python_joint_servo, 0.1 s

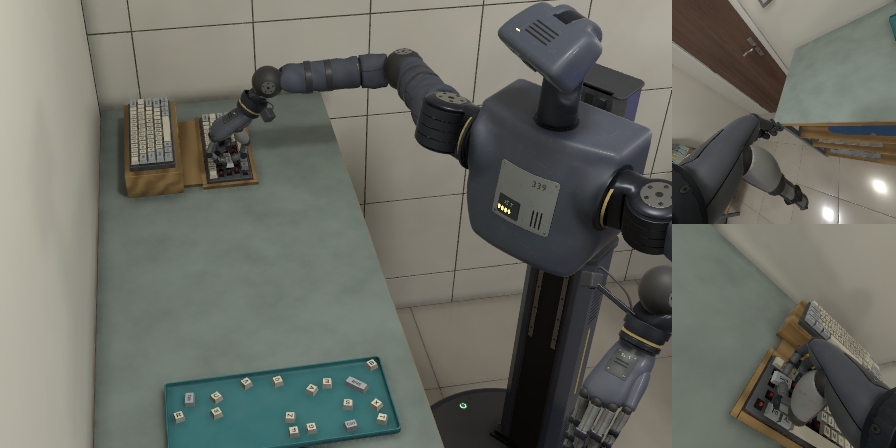R joints 104 131 -105 89 86 -49 -10, 188 -750 44, 0 0 -100, 83 -56 0, 4, tips 17 33 107, 18 59 108, 7 45 63, -10 43 56, -22 42 51. L joints 79 83 -58 125 77 -80 41, 460 351 223, 0 0 -100, -100 0 0, 96, tips 15 12 123, 21 -106 124, 4 -106 125, -13 -107 122, -28 -104 102. Torso joints 679. Base. Camera 1396 694 1284, -59 -54 -61, -68 74 1
right.servo_j([1.817, 2.292, -1.825, 1.547, 1.508, -0.863, -0.169])
right.gripper.move(0.004)
right.move_thumb(0.017, 0.033, 0.107)
right.move_index(0.018, 0.059, 0.108)
right.move_middle(0.007, 0.045, 0.063)
right.move_ring(-0.010, 0.043, 0.056)
right.move_little(-0.022, 0.042, 0.051)
left.servo_j([1.370, 1.453, -1.005, 2.175, 1.338, -1.396, 0.716])
left.gripper.move(0.096)
left.move_thumb(0.015, 0.012, 0.123)
left.move_index(0.021, -0.106, 0.124)
left.move_middle(0.004, -0.106, 0.125)
left.move_ring(-0.013, -0.107, 0.122)
left.move_little(-0.028, -0.104, 0.102)
torso.move(0.679)
base.move(0.000, 0.000, 0.000)

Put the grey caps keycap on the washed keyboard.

right.servo_j([1.816, 2.294, -1.833, 1.550, 1.495, -0.852, -0.132])
right.gripper.move(0.000)
right.move_thumb(0.017, 0.039, 0.104)
right.move_index(0.019, 0.053, 0.105)
right.move_middle(0.007, 0.045, 0.062)
right.move_little(-0.021, 0.042, 0.051)
